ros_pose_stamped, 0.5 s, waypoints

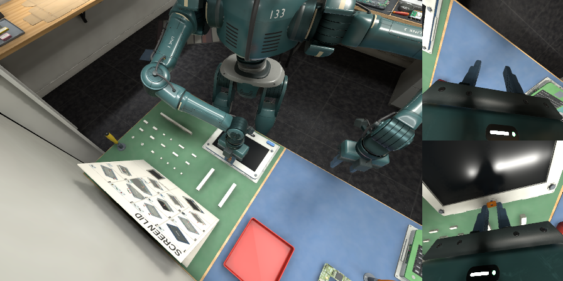R 403 25 41, 13 -4 -99, 31 95 0, 19. L 366 400 173, 0 0 -100, -4 100 0, 50. Base. Camera 719 87 802, -43 -19 -88, -33 94 -4
right_pose: {position: {x: 0.4032, y: 0.0253, z: 0.0411}, orientation: {x: 0.158, y: 0.985, z: -0.012, w: 0.069}}
right_gripper: {position: 0.0191}
left_pose: {position: {x: 0.3661, y: 0.4000, z: 0.1726}, orientation: {x: -0.020, y: 1.000, z: 0.001, w: 0.002}}
left_gripper: {position: 0.0502}
base: {forward: 0.0000, left: 0.0000, turn_left: 0.000}

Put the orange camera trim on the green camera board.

right_pose: {position: {x: 0.4031, y: 0.0254, z: 0.0357}, orientation: {x: 0.158, y: 0.985, z: -0.011, w: 0.069}}
right_gripper: {position: 0.0000}
left_pose: {position: {x: 0.3661, y: 0.3999, z: 0.1725}, orientation: {x: -0.020, y: 1.000, z: 0.001, w: 0.002}}
base: {forward: -0.0001, left: 0.0000, turn_left: 0.000}
